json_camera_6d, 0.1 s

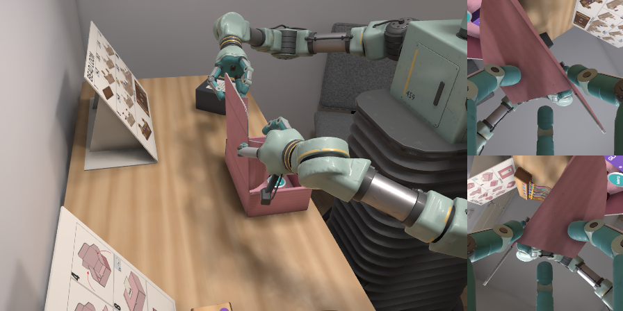R 3 -150 1046, 6 87 -50, 98 3 17, 51, tips 0 -33 147, 28 18 147, -29 16 147. L 56 -20 862, -35 -14 92, -93 10 -34, 51, tips 0 34 147, 29 -19 147, -29 -16 146. Base. Camera 675, 4 -82 -57
{"right": {"position": [0.003, -0.150, 1.046], "rotation": [-0.164, 0.498, 0.851, 0.985, 0.029, 0.173], "gripper": 0.051, "thumb": [0.000, -0.033, 0.147], "index": [0.028, 0.018, 0.147], "middle": [-0.029, 0.016, 0.147]}, "left": {"position": [0.056, -0.020, 0.862], "rotation": [0.040, 0.985, 0.166, -0.934, 0.095, -0.343], "gripper": 0.051, "thumb": [0.000, 0.034, 0.147], "index": [0.029, -0.019, 0.147], "middle": [-0.029, -0.016, 0.146]}, "base": [0.000, 0.000, 0.000]}

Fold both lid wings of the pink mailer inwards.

{"right": {"position": [0.005, -0.147, 1.042], "rotation": [-0.047, 0.653, 0.756, 0.998, 0.053, 0.016], "gripper": 0.049, "thumb": [0.000, -0.033, 0.147], "index": [0.025, 0.017, 0.147], "middle": [-0.029, 0.016, 0.147]}, "left": {"position": [0.056, -0.023, 0.866], "rotation": [0.072, 0.925, 0.373, -0.883, 0.233, -0.407], "gripper": 0.049, "thumb": [0.000, 0.034, 0.147], "index": [0.025, -0.017, 0.146], "middle": [-0.029, -0.016, 0.146]}, "base": [0.000, 0.000, 0.000]}
